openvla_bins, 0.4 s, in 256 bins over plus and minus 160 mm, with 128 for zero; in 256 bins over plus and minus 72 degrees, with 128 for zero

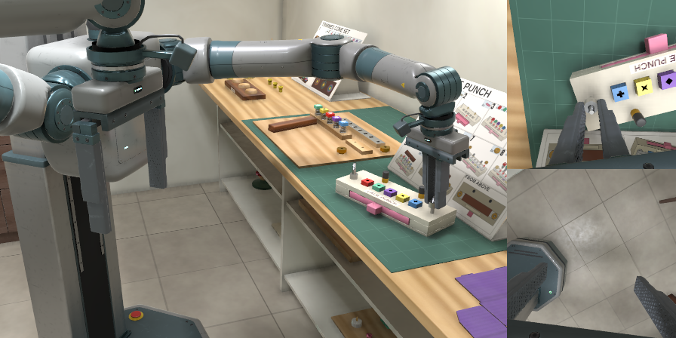R -163 40 704, 0 92 39, -35 37 -86, 128. L 396 67 1153, 14 88 45, -48 -34 81, 18. Base. Camera 1382, 0 -92 -39

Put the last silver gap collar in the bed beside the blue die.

128 128 128 128 128 128 255 128 135 131 128 128 128 0 128 128 128
